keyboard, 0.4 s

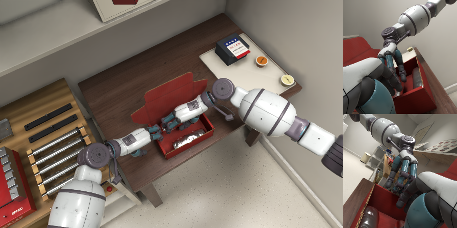R -28 930 418, -43 89 -14, -84 -46 -29, 44, tips 21 26 153, 30 90 155, 6 90 154. L -124 917 342, 29 93 22, -72 36 -60, 62, tips 21 -17 153, 30 -99 155, 6 -100 154. Base. Camera 1754, -4 89 46, 100 5 0

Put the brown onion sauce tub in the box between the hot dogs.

R> d2 r43 s3
